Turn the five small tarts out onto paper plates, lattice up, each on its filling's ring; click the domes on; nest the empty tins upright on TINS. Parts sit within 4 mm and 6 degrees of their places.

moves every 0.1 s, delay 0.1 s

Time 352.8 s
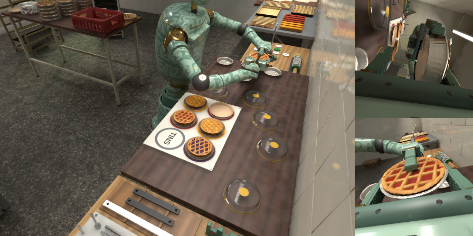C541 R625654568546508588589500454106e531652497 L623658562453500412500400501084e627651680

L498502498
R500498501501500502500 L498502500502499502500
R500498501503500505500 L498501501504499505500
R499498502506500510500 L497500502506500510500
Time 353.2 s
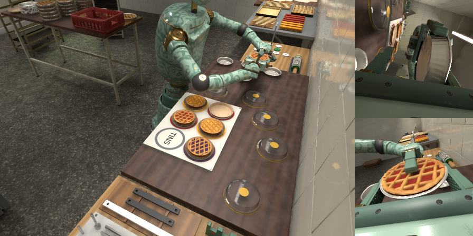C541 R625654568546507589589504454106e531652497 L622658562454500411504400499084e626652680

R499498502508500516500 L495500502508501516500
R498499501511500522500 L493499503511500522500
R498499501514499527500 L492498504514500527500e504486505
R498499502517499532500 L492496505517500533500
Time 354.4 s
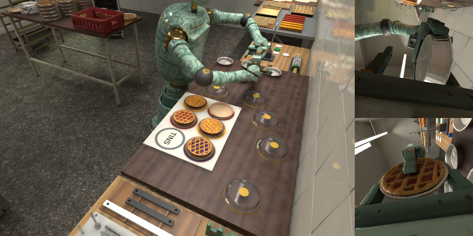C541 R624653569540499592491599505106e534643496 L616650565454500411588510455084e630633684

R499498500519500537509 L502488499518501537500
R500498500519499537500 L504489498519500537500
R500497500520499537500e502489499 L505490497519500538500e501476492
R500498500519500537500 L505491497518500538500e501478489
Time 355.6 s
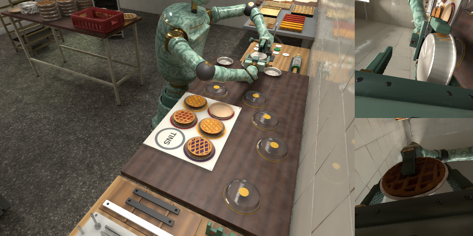C541 R625652568547492588412501547107e535634495 L622644561454500411501600499084e630614674

R499492501
R499484501
R499479500 L499500500500500500500
R499480501
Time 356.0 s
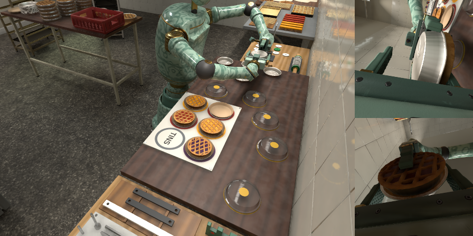C541 R625646568547493588412501547106e534631494 L622643561454500411501600500084e630613674

R499484501500499500509
R499490500
hold
hold
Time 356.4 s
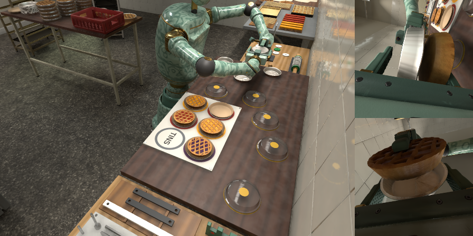C541 R625642568546493588411501546106e534628494 L622644561454500411500600500084e630613674

hold
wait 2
R495500492
R490500481 L500499501500500500497
R483499468
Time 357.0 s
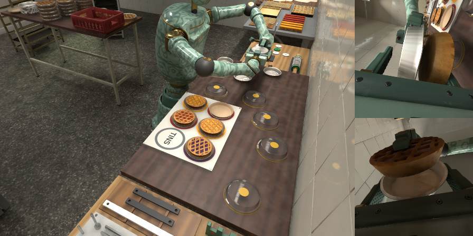C541 R623642564546493588411501546106e531628492 L622644562454500411500600500081e630613674

R477499458e470493487 L499499500500500500497
R475499453e469493488
R476500455500500499500e472496491 L499499500500500500497
R481500464498500496500
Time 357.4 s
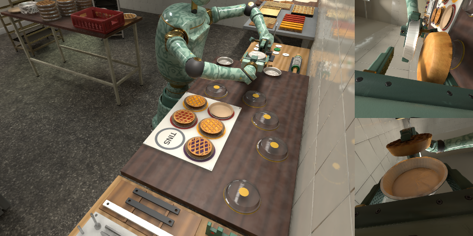C541 R613642545547493588412501547106e518625487 L622643561454500411500600500076e630613674

R487499476496500492500 L499499501500500500497
R494500488493501486500
R498499496489502478500 L500500501500500500497
R499499500484503469500 L500500502
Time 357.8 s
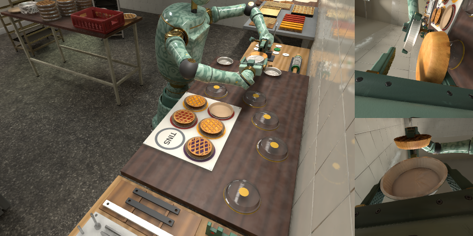C541 R609642539546492588415525547106e514627486 L622644562454500411500600500070e630613674

R499500501481504463500 L501500504500500500497
R500500501479504459500 L502501507
R500499500478504457500e499509500 L503503511500500500497
R501501501477504456500 L505504515
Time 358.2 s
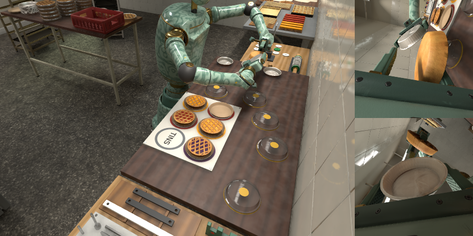C541 R609642539546493588450580533106e513632486 L623645564454500411500600500064e630613676

R503503503475503456500 L506504519500500500497
R506506505473502457500 L507505522
R509510506472501458500 L508507525499500500497
R514515508470498459500e517504505 L510509527e497510521
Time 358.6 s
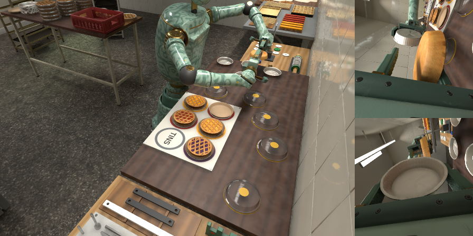C541 R612645540545499589512599495106e515637487 L627647574454500411500600500059e629615684

R517519511467496459500e522501507 L510508528500500500497e497509522
R521522513465494460500e526501509 L510508528e496508520
R523525514464491461500e530501511 L508507526500500500497e495510519
R524527515465487463500e533499514 L508507523e496509516
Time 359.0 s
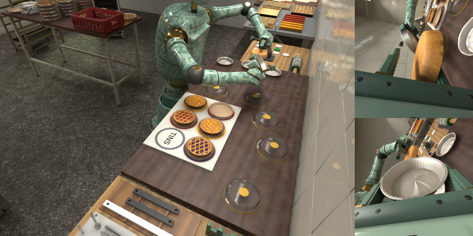C541 R621655546541520589566561456106e527637491 L631651585454500411500600499053e628619693

R525528515467485467500e534497516 L507506520500501500497e496505512
R525527515470485474500e534494519 L505504516
R524527514473486481500e534492521 L503503512500500500497
R524527514477489489500 L502502508
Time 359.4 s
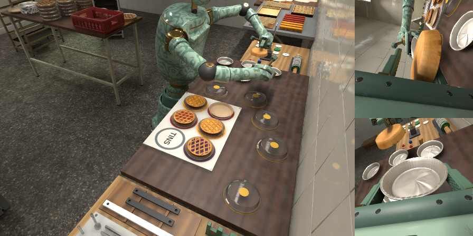C541 R632667552532545583591508460106e542635499 L634653592454500411500600499047e626621697

R524527513481492496500 L501501505500500500497
R521523512484495501500
R517520510487497504500 L500499501500500500497
R514515508490499504500
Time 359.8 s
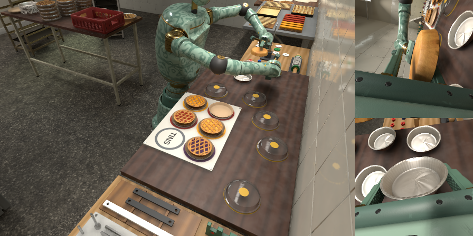C541 R641677556525564573595499469106e556633511 L635654594454500411500600500041e626621698

R511512506493499503500 L499499500500500500497
R507509504495500502500
R503508502497500501500 L499499500500500500497
R501510501
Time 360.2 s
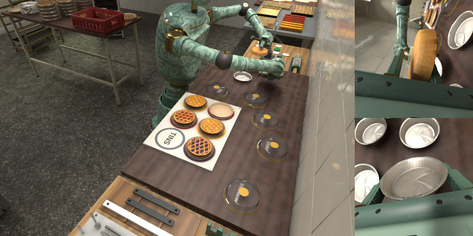C541 R645682558522570568595500470106e561632518 L635654594454500411500600500036e626621698

R500513501499500500500 L500499500500500500497
R500511501
R500507500500500500510 L499499500500500500497
R499503500
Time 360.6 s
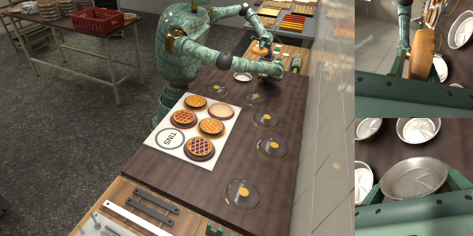C541 R645687558521571567595500470110e562635520 L635654594454500411500600500030e626621698

L499499501500500499497
hold
L499500500500500500497
hold
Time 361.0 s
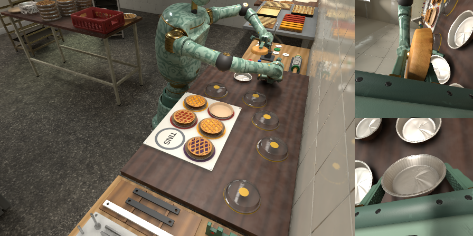C541 R645687558521571567595500470110e562635520 L635654594454500411501600500024e626621698

L499499500500500500497
hold
L500499501500500500497
hold
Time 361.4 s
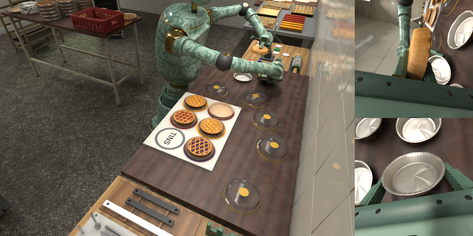C541 R645687558522571567595500470110e562635520 L635654594454500411501600500021e626621698

R500500499499500500500 L499499500499500499500
R499502496497500501500 L499499500498500496500
R497504493493500502500 L499499500496500492497
R496506490489500503500 L499499500493500486496
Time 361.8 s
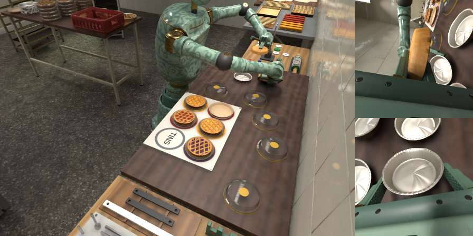C541 R645688557520574564595500470110e562634520 L635654594454500411507600497019e626621698

R496507489486500504500 L499499500489500479508
R496506491484500505500 L500499501486500472500
R496504493483500506500 L500500501484500466508
R497502494483500506500 L499500501481500462500
